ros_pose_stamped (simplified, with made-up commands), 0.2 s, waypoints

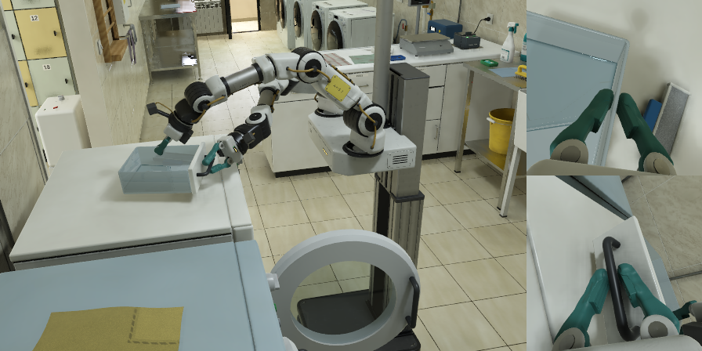R 552 370 1243, 77 58 -26, 38 -9 92, 9. L 681 261 1261, 63 -16 -76, -24 -97 1, 3. Camera 571 1564 1798, -12 -89 -45, -99 16 -5
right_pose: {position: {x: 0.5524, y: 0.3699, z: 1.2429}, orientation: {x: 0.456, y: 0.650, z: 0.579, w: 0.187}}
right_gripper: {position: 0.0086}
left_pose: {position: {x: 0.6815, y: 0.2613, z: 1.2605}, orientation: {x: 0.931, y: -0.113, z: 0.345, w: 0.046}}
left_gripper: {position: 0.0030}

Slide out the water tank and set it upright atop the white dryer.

right_pose: {position: {x: 0.5732, y: 0.3687, z: 1.2259}, orientation: {x: 0.460, y: 0.646, z: 0.579, w: 0.191}}
right_gripper: {position: 0.0000}
left_pose: {position: {x: 0.7023, y: 0.2584, z: 1.2443}, orientation: {x: 0.927, y: -0.116, z: 0.353, w: 0.045}}
left_gripper: {position: 0.0000}
